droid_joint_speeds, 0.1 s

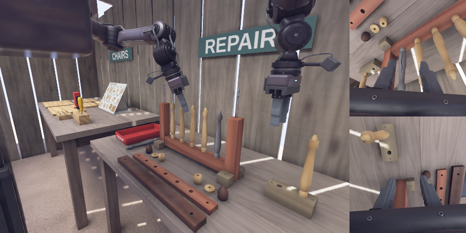R joints 108 61 -128 88 -68 10 29, 489 -415 281, 0 0 -100, -100 7 0, 40. L joints 76 10 -90 94 -71 -29 122, 454 -101 277, 28 -23 -93, 71 70 4, 40. Torso joints 828. Base. Camera -38 -539 406, 68 69 -25, 71 -71 0

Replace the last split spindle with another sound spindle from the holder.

[-0.20, -0.40, -0.11, -1.08, 0.10, 0.48, -0.58, 0.64, -0.12, 0.10, -0.39, 0.12, 1.52, -0.72, -0.45, 0.63, -0.005, 0.000, 0.000, 0.00]
